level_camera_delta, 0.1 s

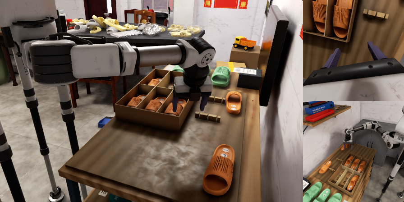R 126 386 701, -2 94 34, 100 -1 7, 83. Base. Camera 513, 0 46 89, 100 0 0

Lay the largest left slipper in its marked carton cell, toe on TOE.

R510500475503533500500
